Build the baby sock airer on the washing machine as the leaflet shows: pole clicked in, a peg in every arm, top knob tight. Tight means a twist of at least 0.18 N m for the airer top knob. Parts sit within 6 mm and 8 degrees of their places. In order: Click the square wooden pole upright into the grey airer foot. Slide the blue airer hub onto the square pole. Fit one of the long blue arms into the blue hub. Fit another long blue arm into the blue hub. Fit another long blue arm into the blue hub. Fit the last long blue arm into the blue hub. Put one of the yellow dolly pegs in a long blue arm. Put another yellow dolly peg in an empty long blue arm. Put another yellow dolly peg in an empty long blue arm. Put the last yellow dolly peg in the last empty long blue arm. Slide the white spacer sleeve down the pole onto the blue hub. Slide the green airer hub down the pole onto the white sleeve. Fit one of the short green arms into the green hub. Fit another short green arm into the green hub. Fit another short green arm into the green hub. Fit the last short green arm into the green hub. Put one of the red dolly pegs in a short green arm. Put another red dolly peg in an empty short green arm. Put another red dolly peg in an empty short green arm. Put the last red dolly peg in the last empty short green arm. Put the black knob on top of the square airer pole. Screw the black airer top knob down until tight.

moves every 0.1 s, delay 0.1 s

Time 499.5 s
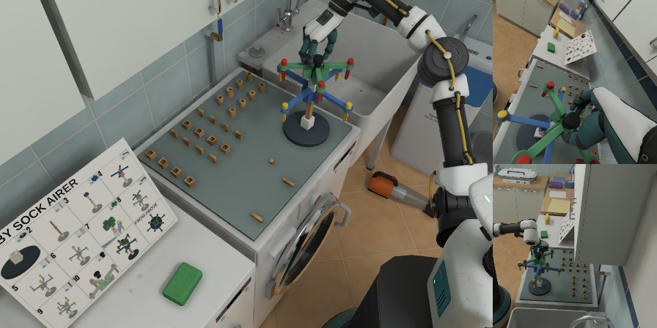C552 R551685492500600500414500450039t515520624i524572626m506574625r490540566l478539560e614650442

R502499498501502500500t500504500i500494500m500495500
R502498497501502500500t500504500i500494500m500495500
R502498497500503501500t500499500i500499499m500495500
R502499498500505500500m500495500
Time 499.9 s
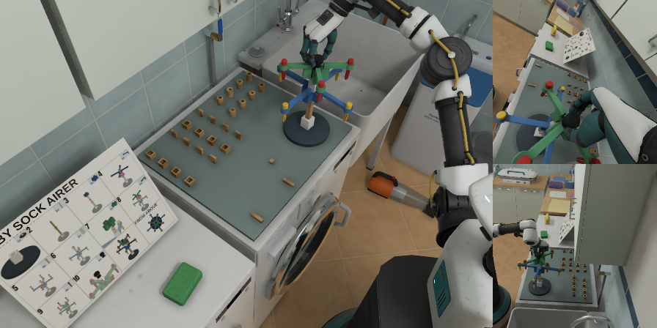C552 R551685492500600500412501452029t514523624i524568626m506568626r490540566l478539560e616650443

R502499498500508500500t501507499i499494499m500498499l501501499
R503499498500516500500t502512498i499491499m500496498r500500497l501501497
R503499498500525500500t502515497i499490498m499494497
R503500498500530500500t502512497r500500497l501500497
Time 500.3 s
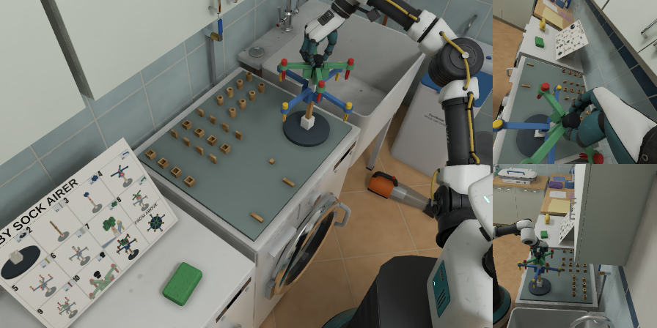C552 R551685492501600500405500468027t513525624i524566626m507567625r490541564l479539558e623652444

R502500499500532500500t504514497i498489497m499491497r500500497l500500498
R501499499501533500500t505515497i498488497l500500498
R501499499501532500500r500500497l500500498
R500498499501522500500t505515496l500501498
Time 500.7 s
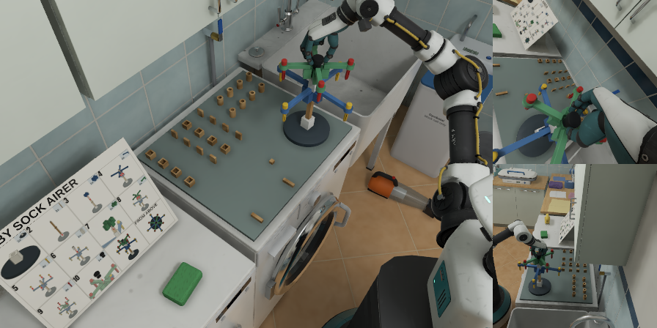C552 R551685492500600500401500511026t512526624i524566626m506567625r490540561l479540555e636670451

Rr500501497l500501498
hold
Rt506516496r500501498l500501498
hold
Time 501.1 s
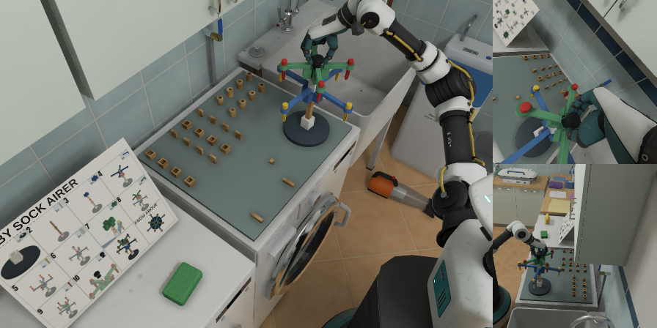C552 R551685492500600500403500524026t512525624i525565626m506566625r490541557l479541552e634680454

hold
R502498498500499500500t505512497i498492498m500494498r499501499
R502498498500496500500t502504499i499497499m500498499r500501500
R502499498500491500500t500499500i500501500m500501500r500500501
R502499498500486499500t500497500i500503500m500503500
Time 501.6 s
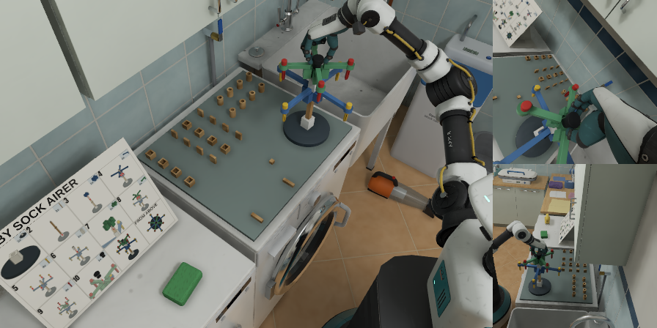C552 R551685492500600500402500520028t513524624i525566626m506567625r490542557l478541551e634679454

R502499499500478499500t500495500i500504500m500505500r500499500
R502499499500471500500t501493500i499509499m500507500r500500502l500499504
R501498498500468501500t502497500i499508499m501506500r500499502l500499503
R500498498500468501500i499506499m501503500r500499506l501497504
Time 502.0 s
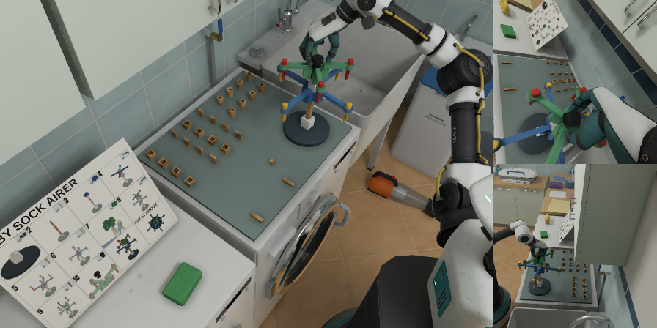C552 R552685492501600500401501488041t513519624i524574626m506574625r490541558l478541553e634664449

R499497498500470501500i500501500l501499504
R498497498500474501500i500498500m500499500r500500504l500500504
R499497498500484501500i500497500
Rr500500502l500500502
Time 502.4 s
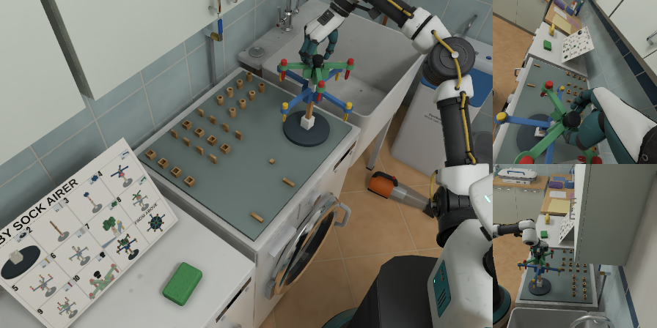C552 R551685492500600500413500451042t514519624i524576625m506575625r491540564l479539558e617651443

hold
R503499497
hold
hold
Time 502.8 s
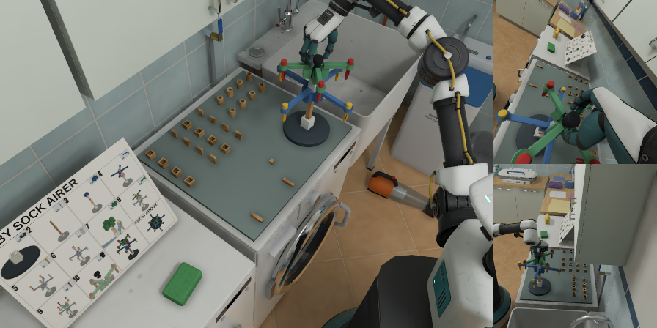C552 R551685492500600500414500449041t514519624i524575625m506575625r490540566l479539560e614650443

Rt501501500i500498500m500498500
R501498498500501500500t501504500i500496500m500495500
R501498498500502500500i500496500m500495500
R502498498501502500500t500504500i500496500m500495500
R502499497501502500500t500503500i500496500m500495500
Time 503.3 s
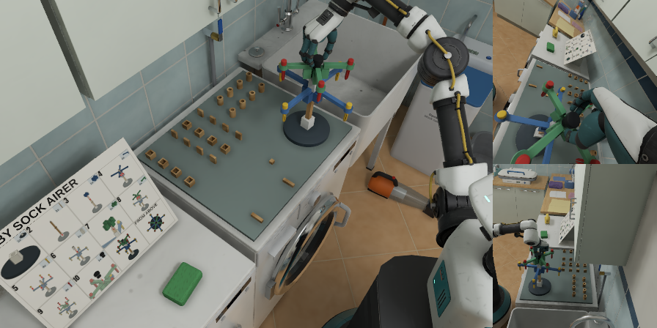C552 R551685492500600500413500451034t515522624i524571625m506570625r490540566l479539560e614650443

R502498497500503500500t500503500i500496500m500495500
R501498498500505500500t500500501i500496500m500499500
R502499498500508500500i500501500m500499499
R503500498500516500500t501507498i499498499m500496498l500500499
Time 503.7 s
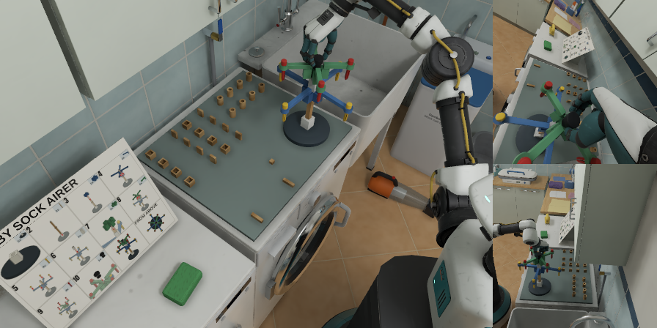C552 R551685492500600500411500455030t515523624i524567625m506567626r490540566l479539560e617650443

R503500498500525500500t501514497i499495499m500493498r500500497l501500497
R502499498500530500500t502517496i499492498m499490497
R501498498500531500500t503515496r500500497l501501497
R501499499500533500500t505515496i499491498m499488496r499500497l501500498
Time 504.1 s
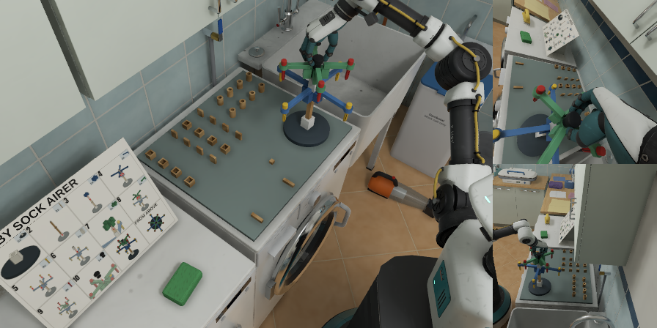C552 R552685492501600500401501483027t512526624i524567625m507568626r491540563l479539557e632659447

R500498499501533500500l500500498
R500497499501522500500r500500497l500500498
Rt507515496i498493498l500500498
Rt508516496r500501497l500501498
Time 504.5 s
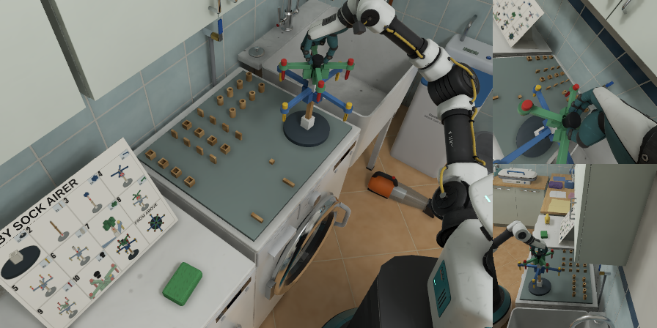C552 R551685492500600500403500522026t511525624i525565625m506567625r490540560l479540554e634679454

R502498498
hold
Rr500501499l500501498
R502498498500500500500t504508498i499496499m500495498l500500499
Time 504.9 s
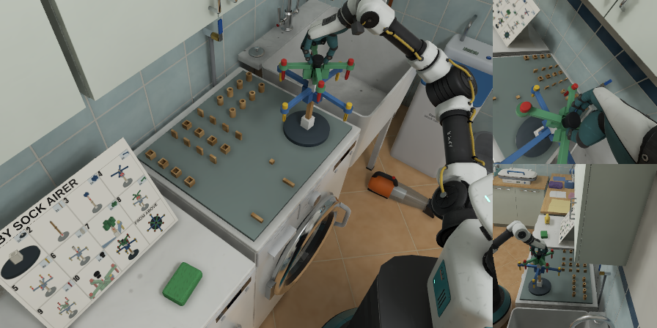C552 R551685492500600500403500524026t512525624i524566625m506566625r490541557l479541552e634679454

R501498498500498500500t500499500i500499500m500499500r500500501l500500501
R501498498500494500500t500498500i500502500m500502500r500499501
R502498499500489500500t500496500i500504500m500504500
R502499499500482500500t501494500i500507500m500508500r500500502l500500501
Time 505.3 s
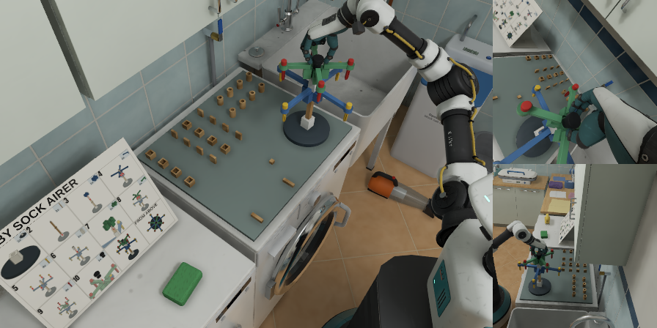C552 R551685492500600500402500520030t512523624i524567625m506568626r490541558l478541553e635677454

R502499499500474500500t502496500i500507500m500508499r500500503l501499504
R501498499500468500500i500504500m500504499r500499503l500499503
R500497498500467500500t502500500m500501500r500500502l500500503
R499497498500469501500r500500502l500500502
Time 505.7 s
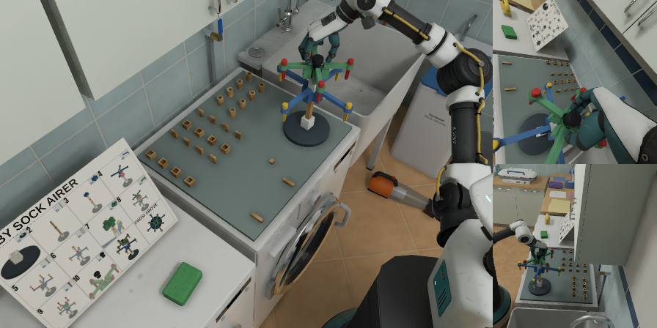C552 R552686492501600500401501487042t514518624i524575625m506576625r490540561l478540556e633660448

R499497497500471501500r500500502
R500498497500480501500r500500502l500500502
R500498497500491501500r500500502
Rr500500502
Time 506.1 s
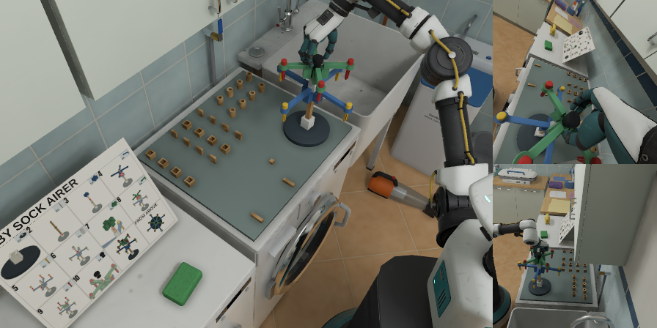C552 R551685492501600500413501451042t515518624i524575625m506575625r490540563l478540558e615650443

Rr500500502l501499501
R502499498500500500500
hold
hold
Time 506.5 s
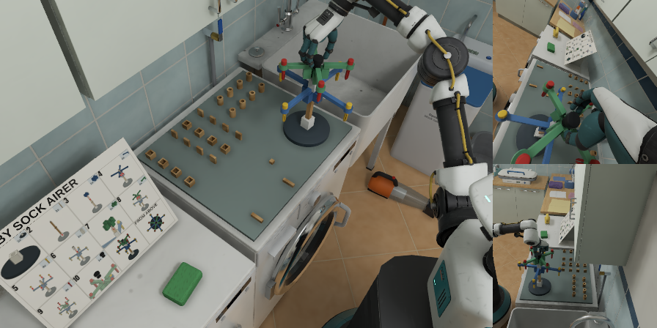C552 R551685492500600500414500450042t515518624i524575625m506575625r490540566l479539560e614650442

Rt500504500i500496500m500495500
R502498497501501500500
R502498497501502500500t500504500i500496500m500495500
R502499497500502501500t500503500i500496500m500495500
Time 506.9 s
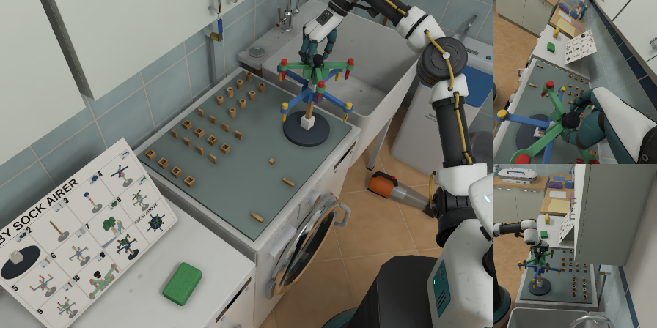C552 R551685492501600500414501450036t515521624i524572625m506572625r490540566l479539560e614650442

R502499497500502501500t500503500i500496500m500495500
R501499498500503500500t500503500i500496500m500495500
R501498498500505500500t500498500i500496500m501500500
R502499498500508500500t501505500i499498500m500498499
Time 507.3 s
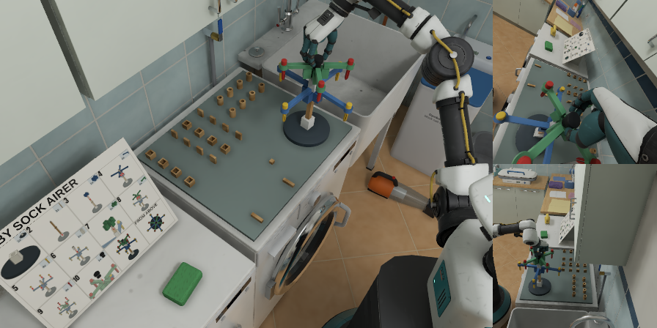C552 R551685492500600500412500453029t515523624i524568625m506567626r490540566l479539560e617650443

R503499498500516500500t501512498i499496499m500495498r500500497l500500497
R503499499500525499500t502518496i498494498m500492497l501500497
R502499499500529500500t503516496m500491497r500500497
R501499498500531500500t505516496i499491498m499488496r500500497l501501497
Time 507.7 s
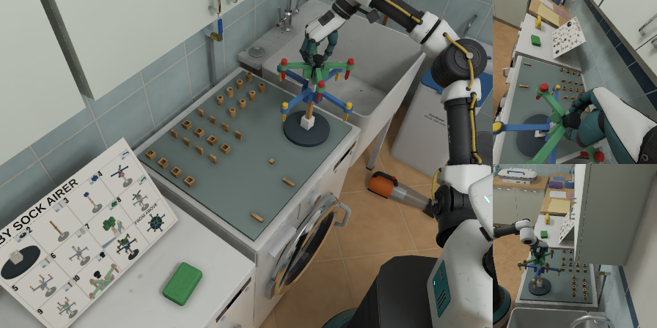C552 R552685492501600500404501472027t512526624i524567625m506568625r490540564l479539557e627655446

R501499499501533500500t507516496
R500499499501533500500t509516496r500500497l500500498
R500498499501523500500t510516496r499500497l500500498
hold
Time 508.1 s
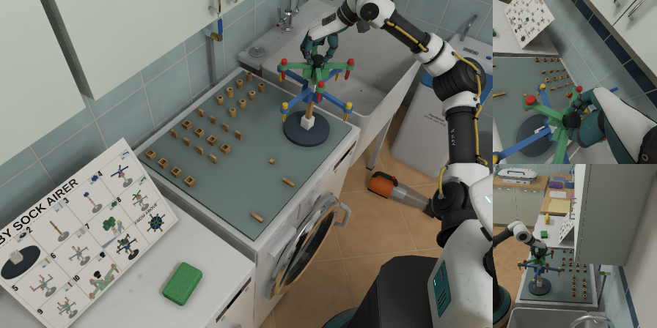C552 R551685492500600500401500515026t510526624i525565625m506567625r491540560l479540555e635675453

Rt511517496r500501498l500501498
hold
hold
R501498498500499500500t505509498i499496499m500495498
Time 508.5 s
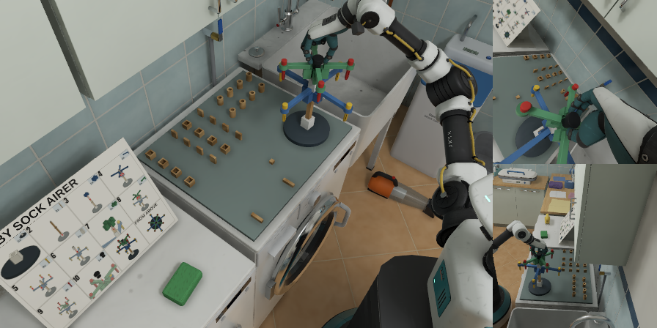C552 R551685492500600500403500524026t511525624i525565625m506566625r490541558l479541552e634679454

R501498498500496500500t499500500i500499500m500499500r500499501l500500501
R502499498500492500500t499498500i500502500m500502500
R502499499500487500500t500496500i500504500m500504500
R502500499499478500500t501493500i500509500m500508500r500500502l500499501
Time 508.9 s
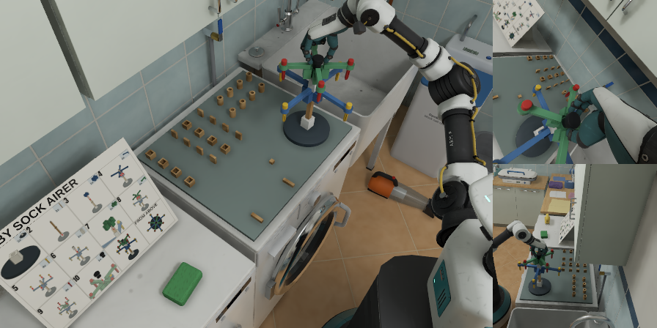C552 R551685492500600500402500518029t511524624i525567626m506568626r491540558l479541553e635676453

R502498499500471500500t503495500i499508500m500507500l500500502
R501497498500467500500t503498500r499501504l500500502
R500497498500468501500i499501500m501502500r499500504l500500502
R499497498500469501500m501500500r500500504
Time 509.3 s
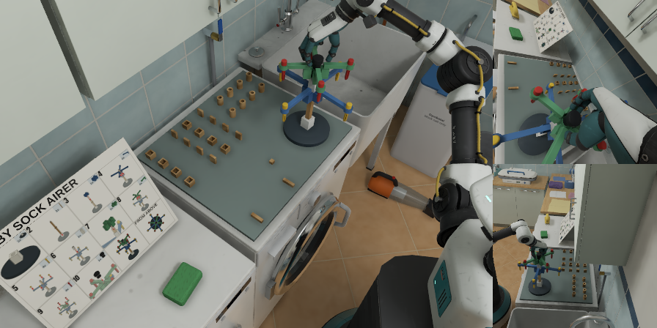C552 R552685492501600500402501482043t513518624i525576626m506575625r490540561l478540555e631658447

R499498498500474501500l500500502
R499498497501485501500t501500500m500499500r500500502
Rl500500502
R503498497r500500501
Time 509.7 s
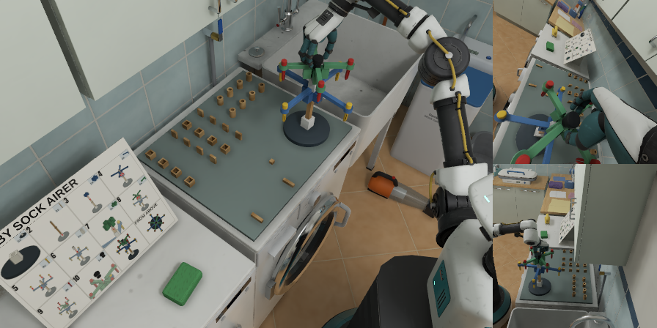C552 R551685492500600500414501450042t514518624i524575626m507575625r490540565l478540557e614650442

hold
Rt500503500i500496500m500496500l501499502
Rt500504500i500494500m500495500
Rt500504500i500494500m500495500
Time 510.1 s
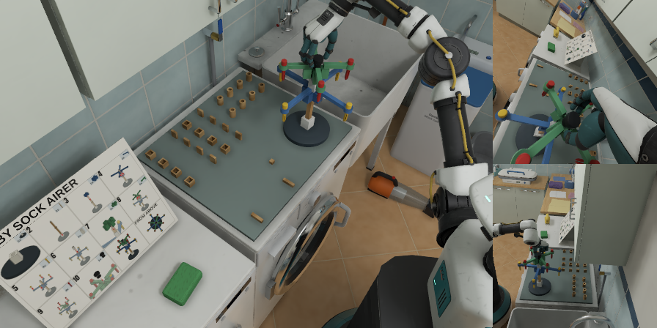C552 R551685492500600501414500449040t515519624i524574626m506574625r490540566l478540559e614650442

Rt500504500i500494500m500495500
Rt500503500i500494500m500495500
Rt500504500i500494500m500495500
Rt500502500i499497499m500498499
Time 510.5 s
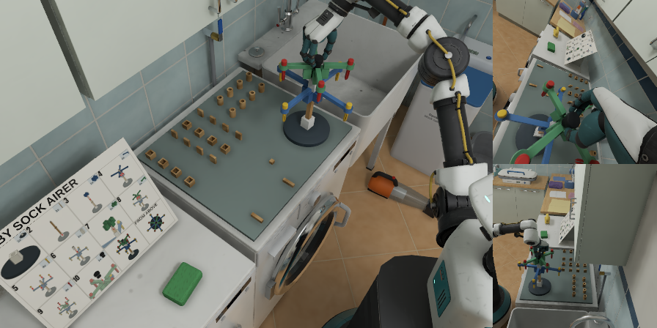C552 R551685492500600501414500449030t515523624i524567626m506567626r490540566l479539560e614650442

Rt501514497i498492497m500494497r500500498l500500498
Rt502526492i498487496m499489495r500500497
Rt503531489i498484495m499486494r500500497l501500497
Rr500500497
R502498498500503500500i497482494m500485494r500500497l501501497
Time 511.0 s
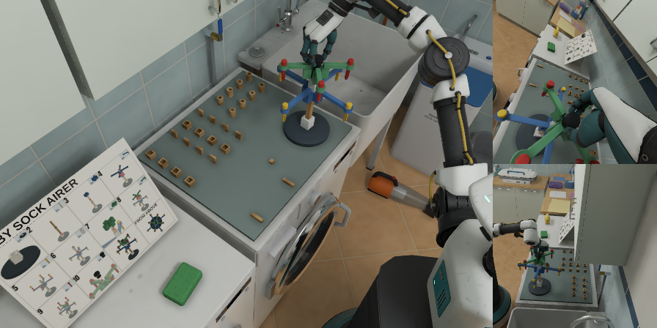C552 R551685492500600501414500449026t515525624i524566626m506566625r490540563l479539557e614650443

R502498498499507500500r500500497
R503498498499516500500r500500497l500500498
R503499498500525500500r500501497l500500498
R502498498501526500500
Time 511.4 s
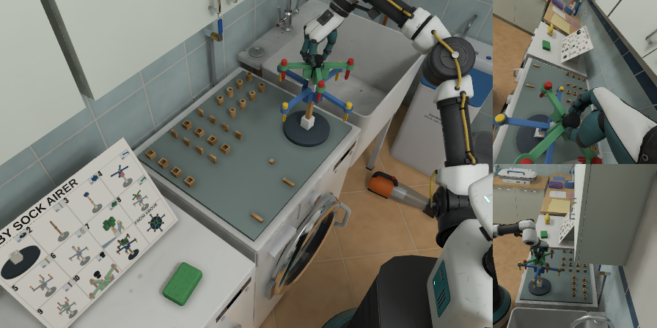C552 R551685492501600499409500459025t513526624i524565625m507566625r490540560l479540554e620651444

R501498498501517500500t509529490r500501498l500501498
Rt512529490i497485495m498482493
Rt514529490r499501499
hold
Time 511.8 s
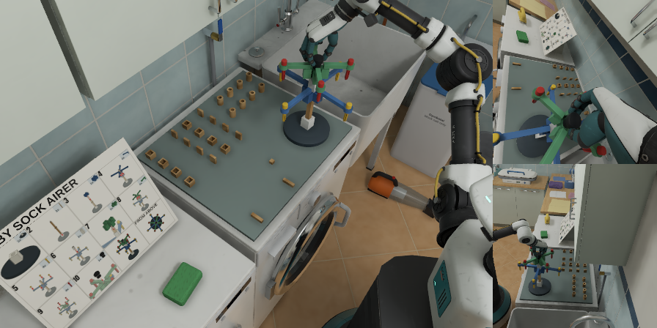C552 R551685491500600500402500481024t507526623i525563625m507567625r491541557l479541552e631658447

Rt516530489m499483493r499501499l500501499
R502498500500510500500
R502499500500522500500
R502498499500521500500t516530489i496484494r500501500
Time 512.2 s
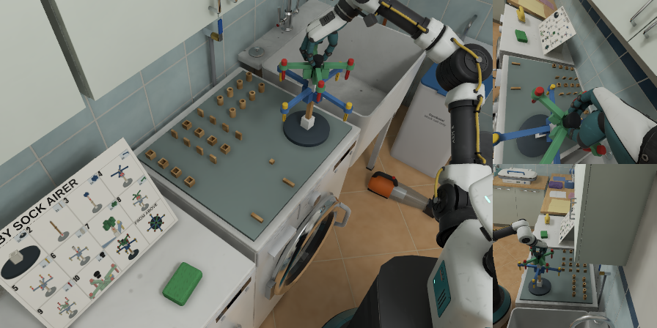C552 R551685491501600500401500485024t509526623i525564625m506566625r490542556l478542551e632660448

R501498499501512500500
hold
hold
R502497499500501500500t514527491i496485495m500485494
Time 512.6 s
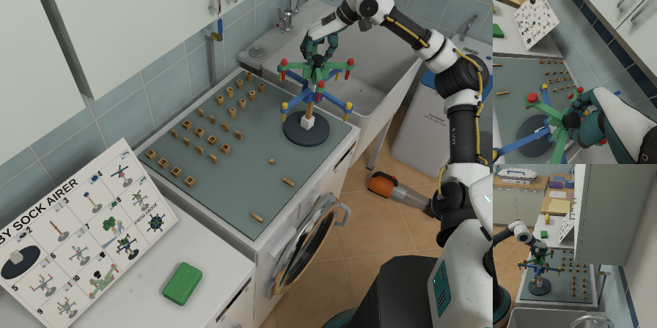C552 R551685492500600500400500504024t509526623i525564625m506566625r490543556l478542551e636669451

Rt508513497i498493498m500493498
R502496499t500499500i500501500m500501500
R502495499t500497500i500502500m500502500
R502489499t500496500i500504500m500504500
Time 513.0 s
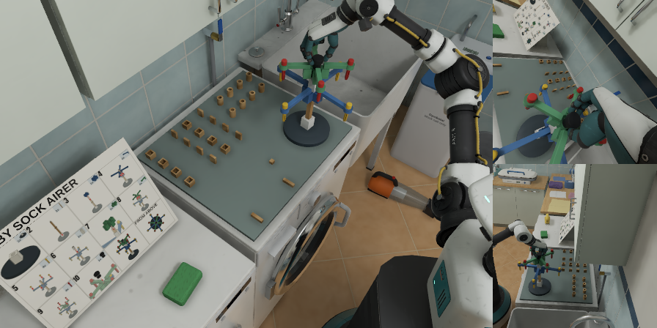C552 R551685492500600500400500504026t509525624i525565626m506567626r490543556l478542551e636669451

R502483496t502488500i500513499m500512499r500498502l500499501
R506477483t504479501i501525499m500523500r500499504l501498505
R512474470500500500500t504481501i499523500m500519500r500499503l500499504
R518474459t503489500i498512500r500499506l500499502
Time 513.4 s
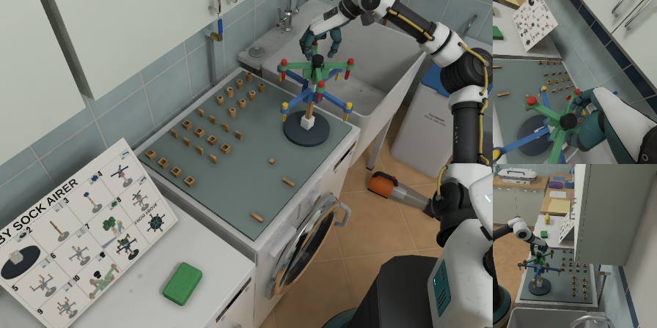C552 R552679490500600500400500504054t511513624i526581625m506581626r490541558l478540553e637662448

R520477454499499499500t502496500i498502500l501498503
R521481452i499499500r500500504
R520483455500500499500t501500500i500499500r500500502
R516487464r500500502l500500501
